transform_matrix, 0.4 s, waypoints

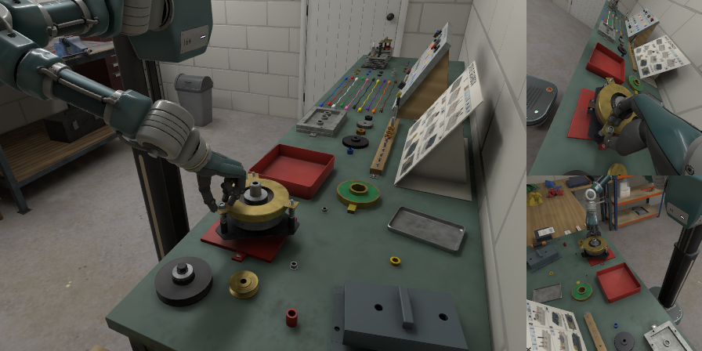R 379 -346 123, -1 0 -100, 35 94 -1, 22, tips 15 28 125, 24 65 125, 7 65 126, -10 41 65, -22 40 59. Base. Camera 713 -848 534, -37 78 -51, 91 42 -2
matrix: -0.938 0.348 -0.007 0.379 0.348 0.938 -0.003 -0.346 0.006 -0.005 -1.000 0.123; gripper: 0.022; thumb: 0.015 0.028 0.125; index: 0.024 0.065 0.125; middle: 0.007 0.065 0.126; ring: -0.010 0.041 0.065; little: -0.022 0.040 0.059
base: 0.000 0.000 0.000

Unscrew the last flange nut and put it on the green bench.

matrix: -0.586 0.810 -0.004 0.378 0.810 0.586 -0.001 -0.345 0.001 -0.004 -1.000 0.124; index: 0.024 0.065 0.126; ring: -0.010 0.040 0.066; little: -0.021 0.039 0.058
